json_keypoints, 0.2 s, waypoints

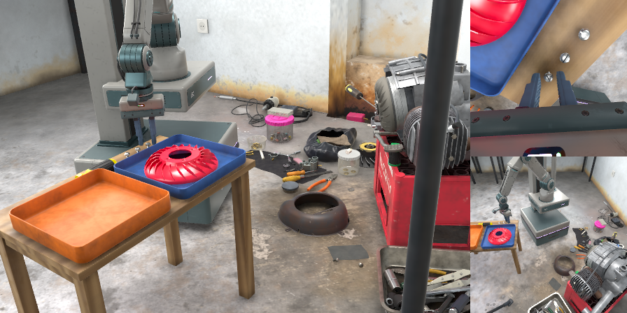R 175 -452 447, 0 1 -100, -95 -32 0, 23. Base. Camera 746 -1589 952, -25 87 -42, 97 25 -6
{"arm": {"points": [175.3, -453.7, 566.6, 195.5, -445.5, 446.6, 154.4, -459.3, 446.6]}, "base": [0.0, 0.0, 0.000]}

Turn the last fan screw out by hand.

{"arm": {"points": [175.3, -453.7, 580.5, 195.5, -445.5, 460.5, 154.4, -459.3, 460.5]}}
